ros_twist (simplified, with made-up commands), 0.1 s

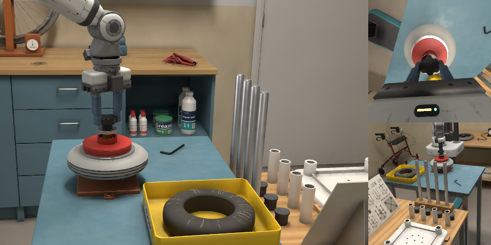R 547 235 172, 0 0 -100, 84 54 0, 46. Base. Camera 511 -932 534, 18 94 -30, 98 -18 4

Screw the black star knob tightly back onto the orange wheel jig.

twist: {linear: {x: 0.000, y: 0.000, z: 0.000}, angular: {x: 0.00, y: 0.00, z: -0.43}}
gripper: {position: 0.034}
cmd_vel: {linear: {x: 0.000, y: 0.000}, angular: {z: 0.00}}
